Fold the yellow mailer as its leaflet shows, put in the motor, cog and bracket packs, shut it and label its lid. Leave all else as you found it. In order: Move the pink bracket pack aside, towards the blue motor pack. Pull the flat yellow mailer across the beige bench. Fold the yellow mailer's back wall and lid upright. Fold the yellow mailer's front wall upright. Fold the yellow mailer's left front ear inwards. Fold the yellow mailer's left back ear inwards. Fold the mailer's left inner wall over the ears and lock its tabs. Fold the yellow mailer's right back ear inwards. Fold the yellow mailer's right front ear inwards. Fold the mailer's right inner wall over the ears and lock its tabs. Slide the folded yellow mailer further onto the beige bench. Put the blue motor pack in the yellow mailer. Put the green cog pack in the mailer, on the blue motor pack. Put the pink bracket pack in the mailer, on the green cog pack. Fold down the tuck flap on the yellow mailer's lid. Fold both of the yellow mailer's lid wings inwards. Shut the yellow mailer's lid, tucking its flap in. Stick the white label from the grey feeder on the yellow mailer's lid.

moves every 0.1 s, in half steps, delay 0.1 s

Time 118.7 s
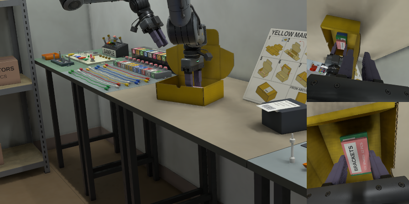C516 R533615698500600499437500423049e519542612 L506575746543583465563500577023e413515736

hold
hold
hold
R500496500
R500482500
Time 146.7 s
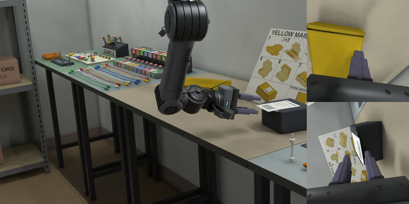C516 R573603592593523527478597494032e515528532 L528593718508599511559487580000e470479737

R530506508e491506505
R525506507500500500500e491504505
R516504504e493504504
hold
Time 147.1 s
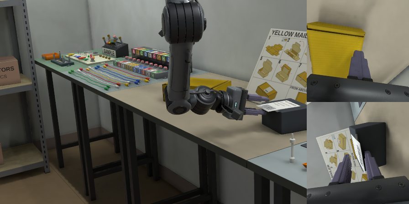C516 R579604593593523527478597494032e513529533 L528593718508599511559487580000e470479737

hold
R500500500
R500500500500500500468
hold
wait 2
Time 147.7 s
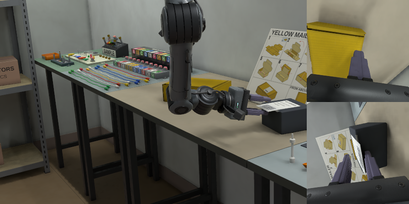C516 R581605594593523527478597494032e513529533 L528593718508599511559487580000e470479737

hold
hold
hold
hold
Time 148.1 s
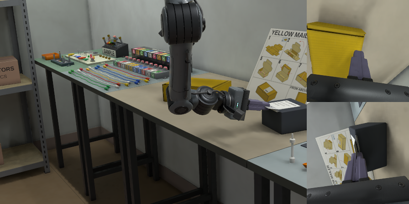C516 R581605594593523527478597494000e513529533 L527593718508599511559487580000e470479737

hold
hold
R500492500
R500482500e490490487
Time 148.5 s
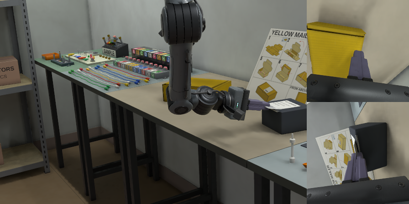C516 R581605594593523527478597494000e513529533 L527593718508599511559487580000e470479737

R497468499e485484479
R492456502500498500500e495476471
R486448513500490500500
R479446528500484500500
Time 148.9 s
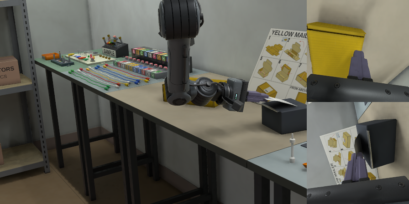C516 R579597594593523529478597493000e511526528 L527593718508599511559487580000e470479737

R468452553500478500500
R460462579501476497500
R458474594501476497500
R459486600500478500500
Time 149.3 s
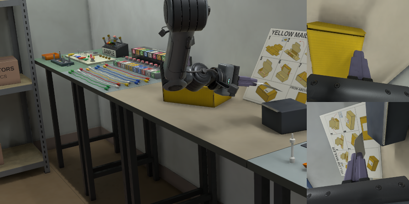C516 R572587608587522544480597490000e515521524 L528593718508599511559487580000e470479737

R460494602500482500500
R461498604500484500500
R459500605500482500500
R460502602500484500500
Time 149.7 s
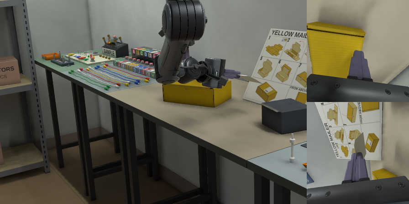C516 R563586631580523555482597487000e514527531 L527593718508599511559487580000e470479737

R459506600500484500500e496536553
R458508603501484502500e500536556
R459508600501484502500
R454510601500484500500
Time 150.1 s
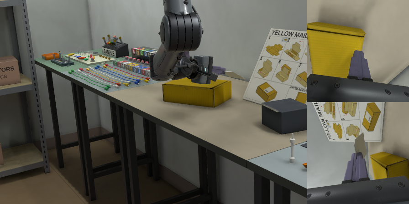C516 R554587654573523565483597485000e512536542 L528593718508599511559487580000e470479737

R453514599500484500500 L500500500
R452514597500482500500
R453514590500482500500
R452516581500484500500
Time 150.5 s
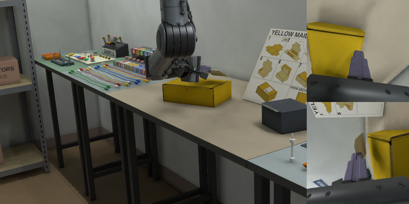C516 R545589673565522572485598483000e510542557 L528593718508599511559487580000e470479737

R461514560498486501500
R474508538498490501500
R490504515
R498502504
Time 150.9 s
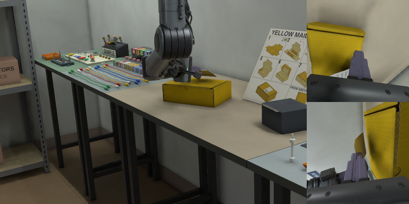C516 R536592688558523579487597481000e508545566 L528593718508599511559487580000e470479737

hold
hold
R499502498 L503500498
R495508496 L509502495
R494514494 L520504483
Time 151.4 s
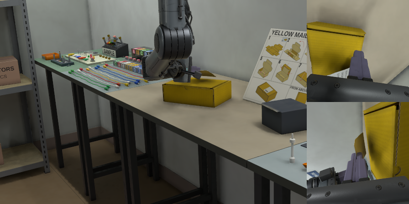C516 R536592688557523579487597481000e508545567 L528593718508599511559487580000e470479737

R496520493 L533506474
R496528493 L547510466502498499500
R497530495 L557514462e549516449
R497528495 L556524461e549520441
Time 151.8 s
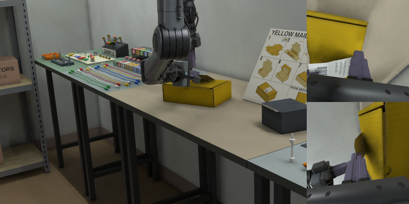C516 R535597687558523579487597481000e507545567 L535595713508599511559486580000e476482731

R497524495 L552530465
R497518495 L538536473
R498510497 L527536482
R500504500 L513530490
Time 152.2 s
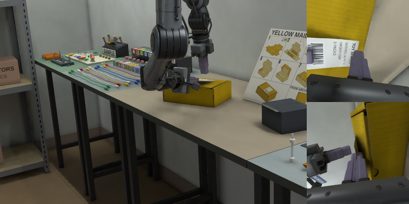C516 R534602685558523579487597481000e506545569 L546601705508599511558486580000e485488718

R500502500500500500514 L505522497
R498498501 L501514502
R500496500 L500510500
R500496500500498500500
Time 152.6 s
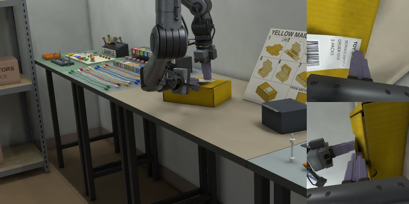C516 R534602685558523579487597482006e505545569 L548606704508599511558486580000e486491714

R499496498
R496494493
R489496485
R481500476498500501500
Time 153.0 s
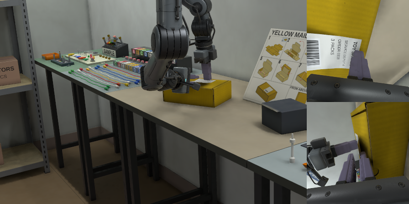C516 R534601685557523579487597482014e506545568 L548606704508599511558486580000e486492714

R476506467497500502486
R479520468492500507500 L499506498
R483534475487500510500 L497506495
R494538490485502511500 L491506489
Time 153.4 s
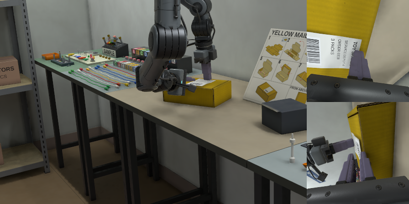C516 R529604679556527578484596478010e504544563 L548606704508599511558486580000e486492714

R500538500484500512500 L485508479
R502526503487500510500 L476508467
R504522502 L468510456
R505520504493500504500 L465510456
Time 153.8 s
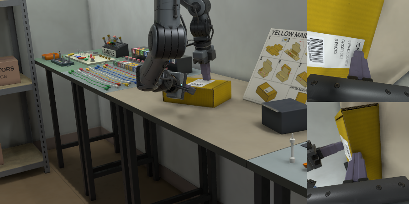C516 R528609678555538575478593470000e504544563 L546606701509599512558485580000e486492715

L464510454
L464510454
L464508454
L468506456
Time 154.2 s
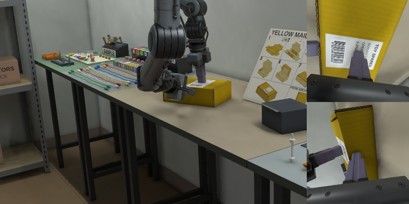C516 R528612678554541574476591467000e504544564 L540607694509599513558484580000e484493717

L472498463
R500498500 L477482476
R497494495 L480464493498500501540
R493486483 L472446507498500501540
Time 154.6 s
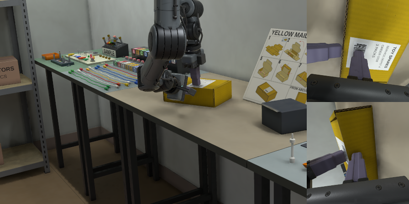C516 R529612678554541574476591467000e504544564 L534605686508599512558486580000e483493718

R490478471500500500540 L455436519500500500540
R497462455500500500540 L438438529500500500540e462454562
R512448445500500500540 L425446534500500500540e451456563
R531442442502500499540e543472431 L423456535500500500540e445464557
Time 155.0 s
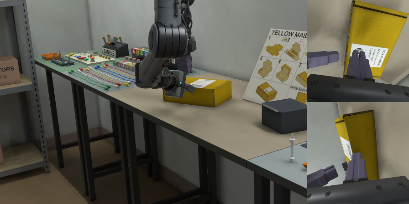C516 R527606672554541574476591467000e505542556 L524592690509599511558486580010e477485729

R542442448502500499540 L431468533499500503540e449470548
R538456462500500500540 L454480524499500503540
R526472478500500500540 L475490512500500500540
R515486489502500499539 L487498505
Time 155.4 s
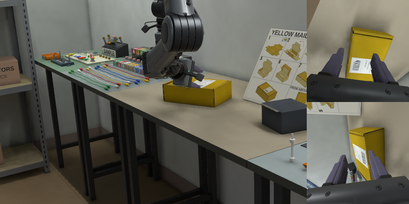C516 R534595661554541574476591467048e514536543 L511585696508599511558486580060e466478740

hold
R500502500500500500500 L500500500
hold
hold
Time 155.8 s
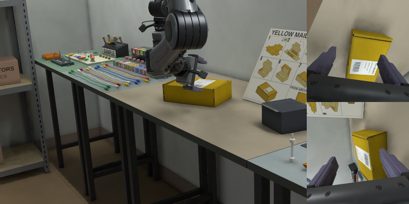C516 R537593659553541574476591467094e516535541 L508584697509599511558486580093e465478741

hold
hold
hold
hold
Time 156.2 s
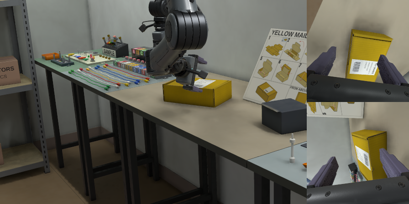C516 R537593659553541574476591467094e516535541 L509584697509599511558486580093e465478741

hold
hold
hold
hold
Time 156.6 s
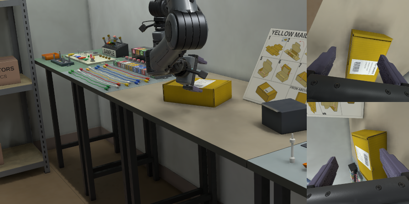C516 R537593659553541574476591467094e516535541 L509584697509599511558486580093e465478741

done
